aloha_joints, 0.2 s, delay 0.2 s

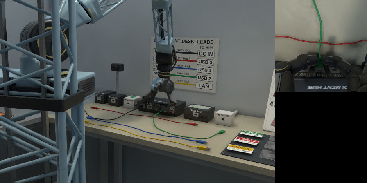R joints 44 50 22 104 -24 30 -82, 656 -290 34, 5 6 -100, 28 96 7, 8, tips 0 -19 158, 30 126 156, 0 13 161, -30 126 156. Torso joints 547. Camera -802 -481 419, 96 21 -19, 21 -98 2
[0.771, 0.869, 0.378, 1.811, -0.422, 0.519, -1.435, 0.05, 0.000, -0.019, 0.158, 0.030, 0.126, 0.156, 0.000, 0.013, 0.161, -0.030, 0.126, 0.156, 0.547]

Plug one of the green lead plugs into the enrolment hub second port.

[0.767, 0.878, 0.380, 1.789, -0.421, 0.530, -1.436, 0.00, 0.000, 0.000, 0.146, 0.030, 0.127, 0.155, 0.000, -0.017, 0.139, -0.030, 0.126, 0.156, 0.547]
